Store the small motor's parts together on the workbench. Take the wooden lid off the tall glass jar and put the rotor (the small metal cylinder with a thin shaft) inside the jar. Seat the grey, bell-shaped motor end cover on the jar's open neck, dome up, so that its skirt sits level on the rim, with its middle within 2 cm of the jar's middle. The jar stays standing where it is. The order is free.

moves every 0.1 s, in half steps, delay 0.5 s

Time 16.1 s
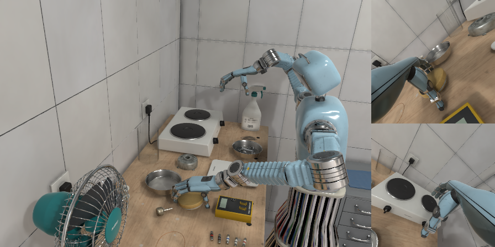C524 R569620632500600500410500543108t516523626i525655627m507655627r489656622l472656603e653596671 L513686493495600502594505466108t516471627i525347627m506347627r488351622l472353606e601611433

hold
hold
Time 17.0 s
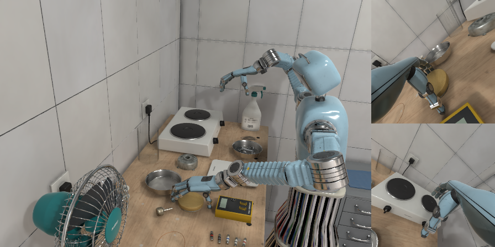C524 R569620632500600500410500543108t516523626i525655627m507655627r489656622l472656603e653596671 L513686494495600502594505466108t516478626i525345627m506344627r488344622l472345604e601611433

L505426562500502500500
L490418556500506500500e489538492
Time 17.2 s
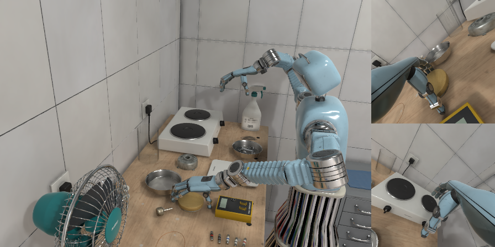C524 R569620632500600500410500543108t516523626i525655627m507655627r489656622l472656603e653596671 L513685494495600502594505466108t516478626i525345627m506345627r488344622l472345604e601608434

L470422529500514498500e485542492
L445438486499522496500
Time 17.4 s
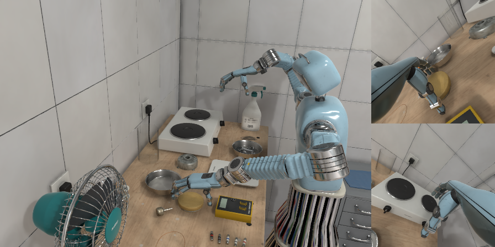C524 R569620632500600500410500543108t516523626i525655627m507655627r489656622l472656603e653596671 L514679495495600502594505466108t516478626i525345627m506345627r488344622l472345604e601601436

L428458450500528498500
L421478429500528500500
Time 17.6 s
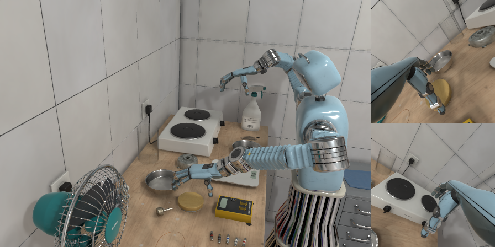C524 R569620633500600500410500543108t516523626i525655627m507655627r489656622l472656603e653596671 L514671502495600501594506466108t516478626i525345627m506345627r488344622l472345604e601601436

L422498422498528500500
L426518424498530498500
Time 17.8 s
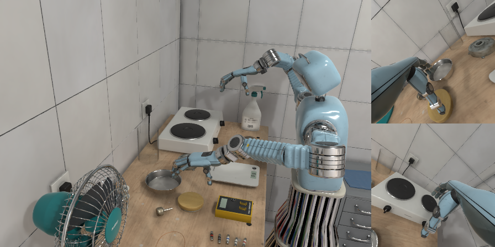C524 R569620633500600500410500543108t516523626i525655627m507655627r489656622l472656603e653596671 L511662505496600501592505462108t516478626i525345627m506345627r488344622l472345604e599606435

L435540431498530498500
L450568447496528499500
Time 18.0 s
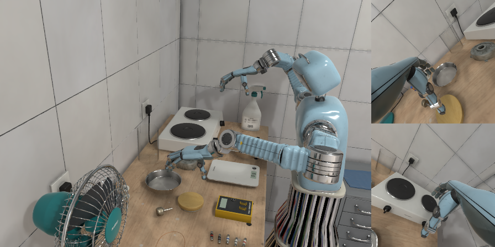C524 R569620633500600500410500543108t516523626i525655627m507655627r489656622l472656603e653596671 L504657500497600501588503452108t516478626i525345627m506345627r488344622l473345604e597609435

L464580463496524501500
L481572481496518501500
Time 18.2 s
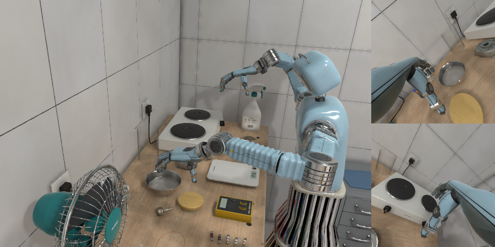C524 R569620632500600500410500543108t516523626i525655627m507655627r489656622l472656603e653596671 L495656491498600502582502443108t516478626i525345627m506345627r488344622l473345604e592618435

L495552493496512501500
L499524496
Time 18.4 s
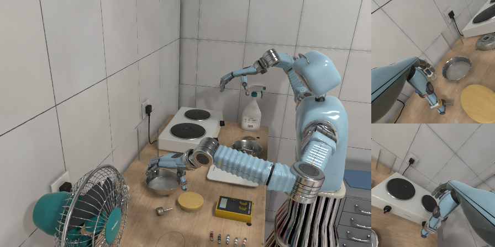C524 R569620632500600500410500543108t516523626i525655627m507655627r489656622l472656603e653596671 L488660484500600502575502433108t516478626i525345627m506345627r488344622l473345604e585628439

L502504498498500500500
hold
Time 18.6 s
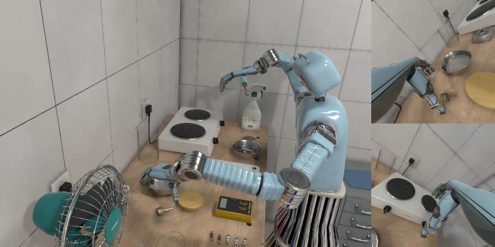C524 R569620632500600500410500543108t516523626i525655627m507655627r489656622l472656603e653596671 L484669480500600502567501426108t516478626i525345627m506345627r488344622l473345604e579635444

hold
L499512496498510500500t500492501i500510500m500510500r500510500l500506503
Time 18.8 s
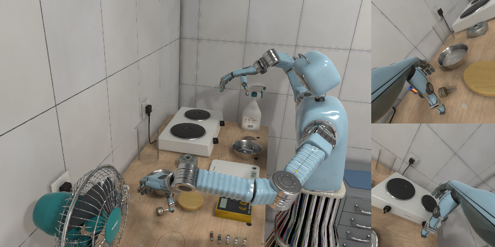C524 R569620632500600500410500543108t516523626i525655627m507655627r489656622l472656603e653596671 L483675479500600501563501422108t516478626i525345627m506345627r488344622l473345604e577638446

L499526494498520500500t500490502i500512500m500512500r500512500l500511502
L500530498500518500500t500489500i500512500m500512500r500512500l500512500
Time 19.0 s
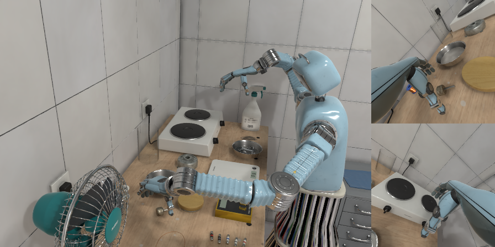C524 R569620632500600500410500543108t516523626i525655627m507655627r489656622l472656603e653596671 L483676479500600501563500422108t516478626i525345627m506345627r488344622l473345604e577639446

L500528500500510500500t500489500i500512500m500512500r500512500l499508497
L500524500t500489500i500512500m500512500r500512500l499509498
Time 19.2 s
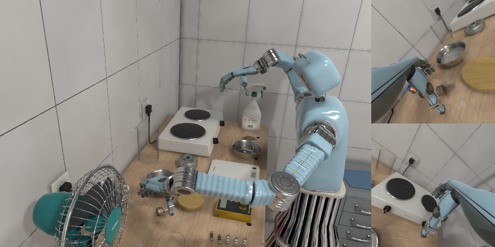C524 R569620633500600500410500543108t516523626i525655627m507655627r489656622l472656603e653596671 L483676479500600500563500422108t516478626i525345627m506345627r488344622l473345604e577639446

L500520500i500512500m500512500r500512500l500511500
L500512498i500511500m500511500r500511500l500510500
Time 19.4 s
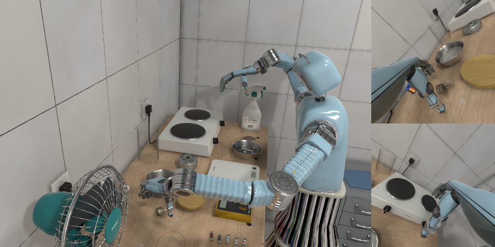C524 R569620632500600500410500543108t516523626i525655627m507655627r489656622l472656603e653596671 L483679478500600500557500418101t516471627i525354628m506353627r488352622l473352609e574640449

Lt500496498i500505500m500505500r500505500l500504500
Lt500494500i500503500m500504500r500504500l500502500
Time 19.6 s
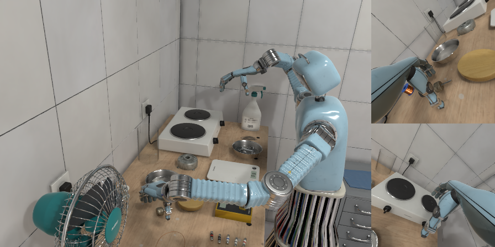C524 R569620632500600500410500543108t516523626i525655627m507655627r489656622l472656603e653596671 L483682478500600500553500415088t516465627i525361627m506360627r488359622l473360607e573641451

Lt500489500
Lt500499500i500503500
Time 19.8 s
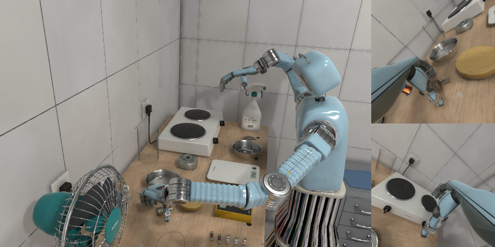C524 R569620632500600500410500543108t516523626i525655627m507655627r489656622l472656603e653596671 L483684478500600500553500415075t516460629i525369627m506368627r488368622l473367606e573642451

Lt500496500i500501500
Lt500499500r500506500l500506500
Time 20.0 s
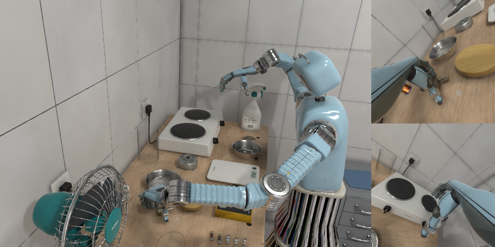C524 R569620632500600500410500543108t516523626i525655627m507655627r489656622l472656603e653596671 L483685478500600500553500415066t516457628i525375627m506374627r488373622l472371606e573643451

Lt500495500i500505500m500505500r500505500l500504500
Lt500488499i500512500m500512500r500512500l500511500
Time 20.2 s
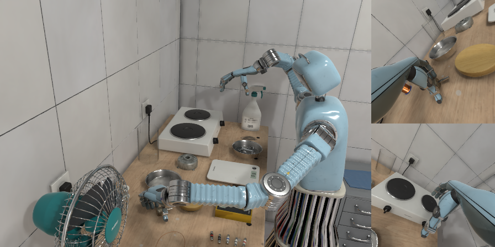C524 R569620633500600500410500543108t516523626i525655627m507655627r489656622l472656603e653596671 L483685478500600500553500415060t516452628i525375627m506375627r488375622l473372606e573642451

Lt500488499i500512500m500512500r500512500l500512500
Lt500488499i500512500m500512500r500512500l500511500
Lt500490501i500505500m500510500r500505500l500505500
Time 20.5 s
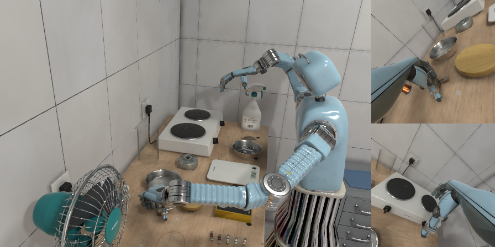C524 R569620632500600500410500543108t516523626i525655627m507655627r489656622l472656603e653596671 L483685478500600500553500415058t516451628i525377627m506376627r488375622l473372606e573642451

Lt500494502i500505500m500505500r500505500l500505500
Lt500498499i500502499m500500499
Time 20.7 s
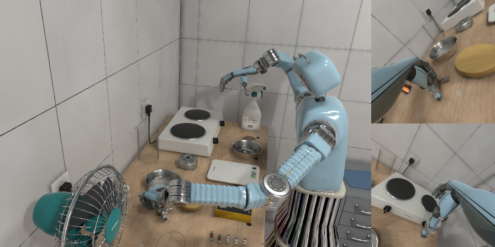C524 R569620632500600500410500543108t516523626i525655627m507655627r489656622l472656603e653596671 L483685478500600500553500415052t516448628i525380627m506379627r488380622l473377606e573642451

Lt500495498i499505499m500501499l500503500
Lt500490497i499506499m500502499
